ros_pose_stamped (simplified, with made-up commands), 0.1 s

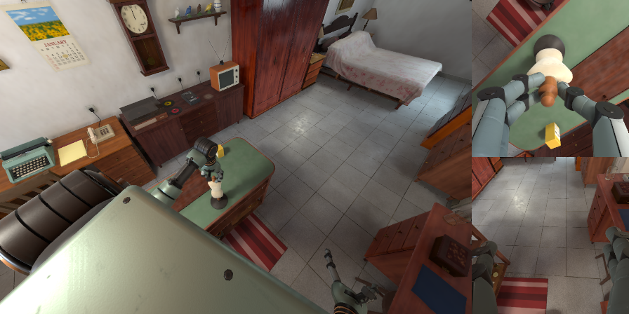R 329 -298 304, 85 -18 -50, -23 -97 -3, 126, tips 0 -75 146, 12 74 147, -12 74 147. L 407 321 279, 0 0 -100, -47 89 0, 12, tips 0 14 145, 12 -15 146, -12 -15 146. Base. Head 30 52. Camera 116 13 967, 53 32 -78, 50 -87 -1
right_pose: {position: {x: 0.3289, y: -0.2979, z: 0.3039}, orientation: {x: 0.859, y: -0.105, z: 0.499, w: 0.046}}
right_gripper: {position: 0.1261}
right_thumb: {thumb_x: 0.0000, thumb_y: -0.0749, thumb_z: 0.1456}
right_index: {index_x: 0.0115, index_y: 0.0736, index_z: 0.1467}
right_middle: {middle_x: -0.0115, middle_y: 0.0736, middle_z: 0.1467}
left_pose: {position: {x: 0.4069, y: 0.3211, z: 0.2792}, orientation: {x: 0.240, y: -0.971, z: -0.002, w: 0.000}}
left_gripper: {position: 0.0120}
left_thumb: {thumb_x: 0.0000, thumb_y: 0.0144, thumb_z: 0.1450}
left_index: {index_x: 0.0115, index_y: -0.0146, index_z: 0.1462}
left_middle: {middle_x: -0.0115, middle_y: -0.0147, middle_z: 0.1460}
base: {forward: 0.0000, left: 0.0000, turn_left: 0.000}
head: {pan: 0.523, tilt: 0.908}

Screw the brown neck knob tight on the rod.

right_pose: {position: {x: 0.3286, y: -0.2979, z: 0.3040}, orientation: {x: 0.859, y: -0.106, z: 0.499, w: 0.046}}
left_pose: {position: {x: 0.4074, y: 0.3216, z: 0.2798}, orientation: {x: -0.014, y: -1.000, z: -0.003, w: 0.000}}
left_gripper: {position: 0.0000}
left_thumb: {thumb_x: 0.0000, thumb_y: 0.0064, thumb_z: 0.1420}
left_index: {index_x: 0.0115, index_y: -0.0091, index_z: 0.1441}
left_middle: {middle_x: -0.0115, middle_y: -0.0099, middle_z: 0.1440}
base: {forward: -0.0002, left: 0.0000, turn_left: 0.000}
